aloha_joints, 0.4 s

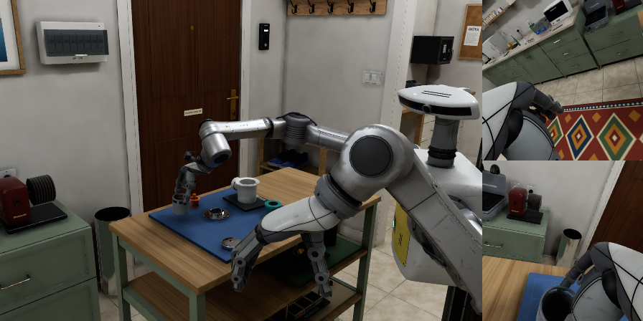R joints 91 44 -76 71 -122 80 -73, 800 -158 960, 28 22 -93, 61 -79 0, 34, tips 13 16 134, 17 83 135, 7 47 72, -11 44 64. L joints -22 88 68 119 99 -97 24, 383 552 1156, 0 0 -100, -100 0 0, 104, tips 9 10 133, 25 -112 135, 7 -113 135, -11 -113 131. Torso joints 607. Camera 342 1088 1511, 19 -93 -30, -98 -20 2
[-0.378, 1.538, 1.185, 2.083, 1.722, -1.700, 0.428, 1.00, 0.009, 0.010, 0.133, 0.025, -0.112, 0.135, 0.007, -0.113, 0.135, -0.011, -0.113, 0.131, 1.580, 0.767, -1.321, 1.232, -2.133, 1.392, -1.272, 0.32, 0.013, 0.016, 0.134, 0.017, 0.083, 0.135, 0.007, 0.047, 0.072, -0.011, 0.044, 0.064, 0.607]

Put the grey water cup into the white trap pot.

[-0.377, 1.539, 1.186, 2.084, 1.723, -1.700, 0.429, 1.00, 0.009, 0.010, 0.133, 0.025, -0.112, 0.135, 0.007, -0.113, 0.135, -0.011, -0.113, 0.131, 1.652, 0.909, -1.294, 1.365, -2.062, 1.495, -1.283, 0.18, 0.014, 0.030, 0.132, 0.018, 0.070, 0.133, 0.007, 0.048, 0.068, -0.011, 0.045, 0.061, 0.607]
